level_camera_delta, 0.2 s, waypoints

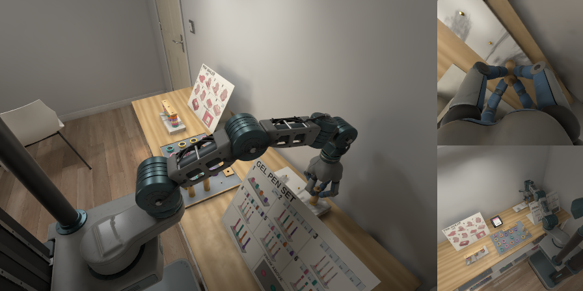R 327 650 512, 0 100 0, 50 0 -86, 21, tips 0 -20 157, 21 0 157, 0 20 157, -19 0 157. Base. Camera 757, -3 64 77, 100 5 0

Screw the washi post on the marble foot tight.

R501498503500498499485t500513494i480499490m501481490r518499491
